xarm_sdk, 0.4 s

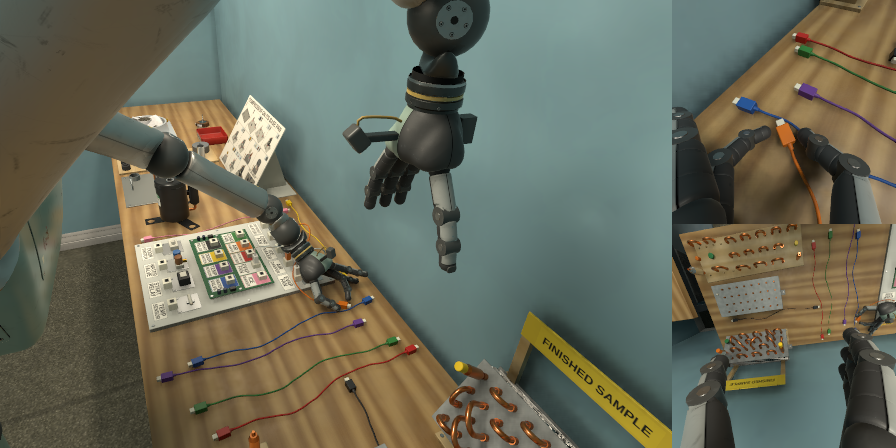R 539 -147 522, 0 0 -100, 0 100 0, 126, tips 0 -75 145, 23 74 147, 0 74 147, -23 74 147. L 647 268 18, 45 -64 -63, -85 -53 -7, 30, tips 0 25 145, 23 -101 131, 0 -23 146, -23 -97 134. Base. Camera 262 -538 807, 34 78 -53, 92 -38 5
right.set_servo_cartesian([539.2, -147.0, 522.5, -179.9, 0.0, 179.9])
right.set_gripper_position(850)
right.move_thumb(0.0, -75.3, 145.1)
right.move_index(23.0, 73.6, 146.7)
right.move_middle(0.0, 73.6, 146.7)
right.move_ring(-23.0, 73.6, 146.7)
left.set_servo_cartesian([646.8, 267.9, 18.3, -173.3, -51.0, -63.3])
left.set_gripper_position(201)
left.move_thumb(0.0, 24.9, 145.0)
left.move_index(23.0, -100.6, 131.0)
left.move_middle(0.0, -22.6, 146.5)
left.move_ring(-23.0, -97.4, 133.7)
base.move(0.0, 0.0, 0.0)

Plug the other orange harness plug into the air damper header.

right.set_servo_cartesian([539.8, -146.9, 522.0, -179.9, -0.1, 179.9])
left.set_servo_cartesian([646.8, 267.9, 15.5, -173.2, -50.7, -63.3])
left.set_gripper_position(172)
left.move_thumb(0.0, 21.3, 144.9)
left.move_index(23.0, -102.6, 129.0)
left.move_middle(0.0, -19.6, 146.5)
left.move_ring(-23.0, -102.3, 129.0)
base.move(-0.1, 0.0, 0.0)
